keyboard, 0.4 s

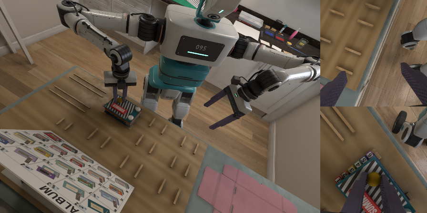R -58 618 475, 0 100 -1, 96 0 26, 27. L 353 521 382, -34 94 -1, -3 0 100, 109. Camera 684, 18 78 59, 97 -23 0

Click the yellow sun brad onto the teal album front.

R> r6 s1 x27
